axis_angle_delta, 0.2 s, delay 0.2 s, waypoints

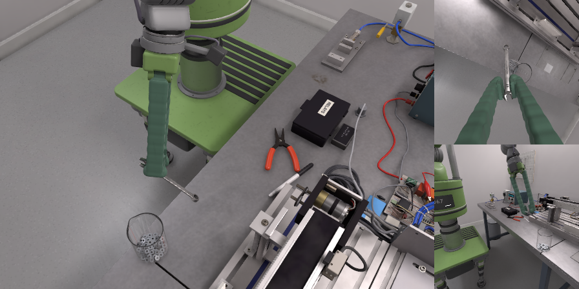R 630 374 972, 36 11 -92, 74 56 36, 13. Camera 870 689 1534, -48 -36 -80, -60 80 1

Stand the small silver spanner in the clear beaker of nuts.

position: 5.9 -0.1 1.8; rotation: -0.79 -0.19 0.58 16.8; gripper: 0.0
